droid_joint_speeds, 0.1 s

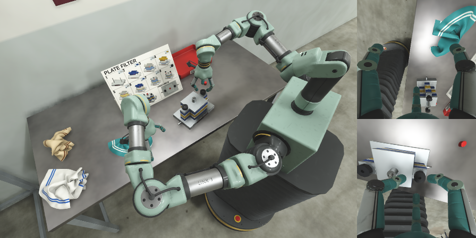R joints 109 23 -101 102 -105 101 -17, 468 -71 173, 0 -1 -100, -46 -89 1, 51, tips 0 -33 146, 29 17 146, -30 16 146. L joints 108 62 -92 105 -123 127 21, 448 362 210, 0 0 -100, 93 38 0, 142, tips 0 82 147, 71 -41 147, -71 -41 147. Torso joints 350. Base. Camera 83 548 913, 39 -41 -82, -77 -63 -5

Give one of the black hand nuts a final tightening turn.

[0.03, -0.15, -0.02, -0.12, 0.07, -0.01, -0.53, 0.64, 0.000, 0.000, 0.000, 0.000, 0.000, 0.000, 0.000, 0.000, 0.000, 0.00, 0.00, 0.00, 0.00, 0.00, 0.00, 0.00, 0.00, 0.000, 0.000, 0.000, 0.000, 0.000, 0.000, 0.000, 0.000, 0.000, 0.000, 0.000, 0.000, 0.00]
